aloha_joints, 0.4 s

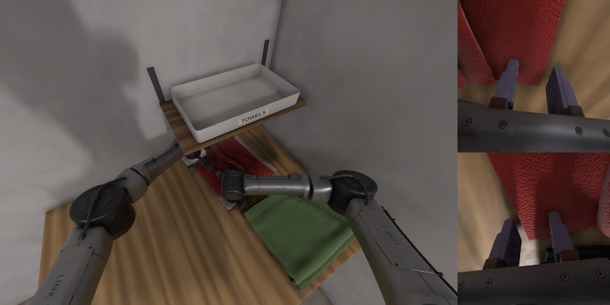R joints 65 27 -88 103 63 -88 45, 462 -78 22, 3 -5 -100, 53 -84 6, 37. L joints 75 5 -94 45 85 -72 66, 667 48 24, 3 -6 -100, -43 90 -7, 37. Torso joints 283. Base. Camera 233 -14 664, 59 -11 -80, -19 -98 0
[1.310, 0.095, -1.649, 0.779, 1.483, -1.254, 1.144, 0.39, 1.126, 0.475, -1.540, 1.804, 1.102, -1.537, 0.778, 0.40, 0.283, 0.000, 0.000, 0.000]

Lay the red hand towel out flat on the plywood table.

[1.296, 0.079, -1.647, 0.745, 1.479, -1.243, 1.128, 0.39, 1.114, 0.473, -1.546, 1.791, 1.089, -1.523, 0.772, 0.40, 0.283, 0.000, 0.000, 0.000]
